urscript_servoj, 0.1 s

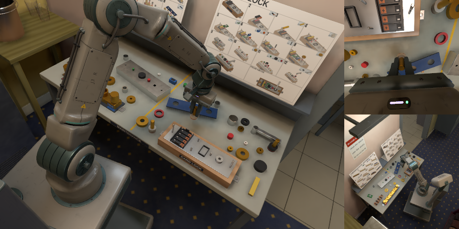R joints 6 29 -35 108 21 50 -38, 457 -263 82, 0 0 -100, 23 97 0, 15. Torso joints 486. Base. Camera -171 -319 745, 65 15 -75, 34 -93 11
servoj([0.1129, 0.4988, -0.6033, 1.8865, 0.3674, 0.8661, -0.6676])
rq_move(221)
set_torso([0.486])
set_base([0.000, 0.000, 0.0000])

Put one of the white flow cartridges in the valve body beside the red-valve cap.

servoj([0.0153, 0.3874, -0.6442, 1.8797, 0.2811, 0.9663, -0.5516])
rq_move(255)
set_base([0.000, 0.000, -0.0002])
